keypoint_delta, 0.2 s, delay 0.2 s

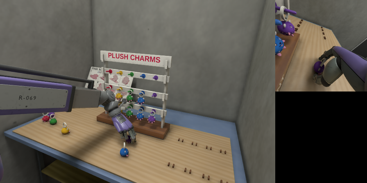R -21 481 743, 19 97 15, 63 0 -78, 51, tips 15 15 122, 24 81 123, 6 81 123, -8 32 79, -18 32 71. Base. Camera 515, 1 30 95, 100 -4 0

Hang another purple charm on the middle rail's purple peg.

R478509485545483524535482528t500500500i500500500m500500500r500500500l500500500 B500500500
